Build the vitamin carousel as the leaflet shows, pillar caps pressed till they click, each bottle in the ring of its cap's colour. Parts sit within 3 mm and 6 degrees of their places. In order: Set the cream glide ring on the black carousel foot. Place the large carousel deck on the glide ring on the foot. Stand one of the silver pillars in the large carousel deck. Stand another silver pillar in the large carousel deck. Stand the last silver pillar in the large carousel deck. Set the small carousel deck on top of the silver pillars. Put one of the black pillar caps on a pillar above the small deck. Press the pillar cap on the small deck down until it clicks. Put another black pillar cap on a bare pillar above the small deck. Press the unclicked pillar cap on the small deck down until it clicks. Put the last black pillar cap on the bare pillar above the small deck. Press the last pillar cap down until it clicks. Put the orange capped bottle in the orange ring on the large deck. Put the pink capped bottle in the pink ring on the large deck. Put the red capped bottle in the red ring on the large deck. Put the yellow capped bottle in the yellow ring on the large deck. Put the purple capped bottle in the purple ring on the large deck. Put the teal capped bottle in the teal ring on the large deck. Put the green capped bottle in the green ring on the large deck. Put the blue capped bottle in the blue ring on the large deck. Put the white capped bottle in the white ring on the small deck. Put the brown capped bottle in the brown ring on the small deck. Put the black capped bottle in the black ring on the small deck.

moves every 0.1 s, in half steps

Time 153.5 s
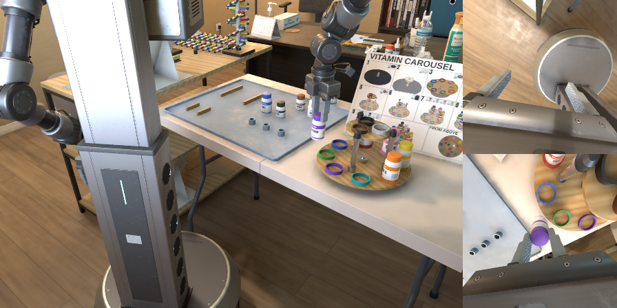C531 R565630516500600500543500410034e590512482 L374699536504600508595498470110e354590479

R517508371
R517510378
R516512383e489460476
R513510404e500470506
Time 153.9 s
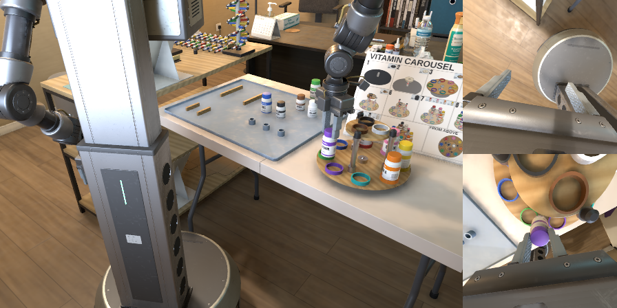C531 R569632493500600500543500410034e585505471 L374699535504600508595498469110e354590479

R511508430e507482523
R507506464e507496519
R503504484
hold
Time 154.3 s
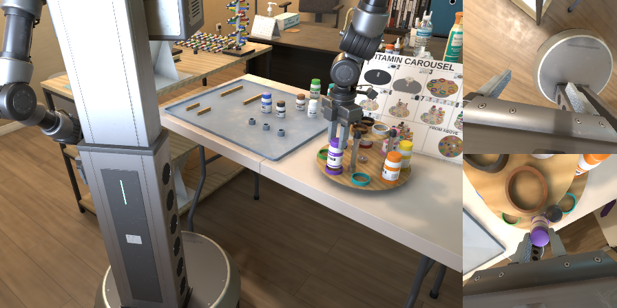C531 R570633483500600500543500410034e587503474 L374699536504600508595499470110e354590479

R500500500
hold
hold
hold
R499502502
